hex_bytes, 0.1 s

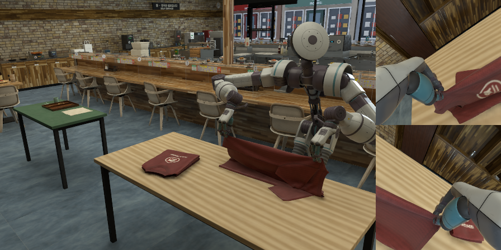R 224 692 1951, 0 100 -1, -71 -1 -70, 0, tips 22 47 153, 30 65 155, 4 58 153. L 655 694 1533, 0 100 0, 72 0 69, 0, tips 21 -46 154, 30 -64 155, 6 -62 154. Base. Camera 909, -1 30 95, 100 4 0

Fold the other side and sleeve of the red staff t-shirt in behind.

7FC86583682C805800FED8008008008008008008008008007FE79783A7D37FF800FF7800800800800800800800800800800800800
